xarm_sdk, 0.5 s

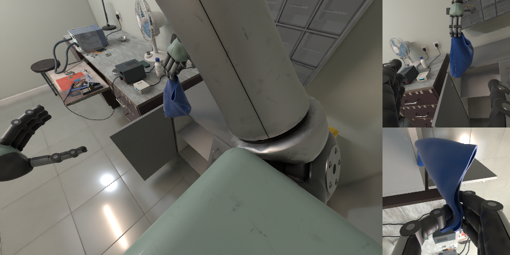R 547 -375 1086, 34 15 -93, -2 99 15, 0, tips 0 1 141, 23 15 147, 0 18 149, -23 15 147. L 527 51 1088, 22 -97 -8, -89 -16 -43, 126, tips 0 76 145, 23 -74 147, 0 -74 147, -23 -74 147. Camera 109 -52 1393, 45 -44 -78, -69 -72 0
right.set_servo_cartesian([546.6, -375.0, 1086.0, 170.6, 19.9, 177.9])
right.set_gripper_position(0)
right.move_thumb(0.0, 1.4, 141.3)
right.move_index(23.0, 14.9, 147.0)
right.move_middle(0.0, 18.4, 149.3)
right.move_ring(-23.0, 14.6, 146.9)
left.set_servo_cartesian([526.9, 50.9, 1087.6, -100.8, -64.2, -157.7])
left.set_gripper_position(850)
left.move_thumb(0.0, 75.8, 144.9)
left.move_index(23.0, -74.1, 146.5)
left.move_middle(0.0, -74.1, 146.5)
left.move_ring(-23.0, -74.1, 146.5)

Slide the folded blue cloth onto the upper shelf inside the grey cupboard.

right.set_servo_cartesian([483.9, -344.5, 1044.9, 167.7, 22.5, 177.1])
right.set_gripper_position(1)
right.move_thumb(0.0, 17.6, 130.5)
right.move_index(23.0, 14.8, 147.0)
right.move_middle(0.0, -4.2, 140.2)
left.set_servo_cartesian([527.7, 50.8, 1087.5, -100.9, -64.1, -157.6])
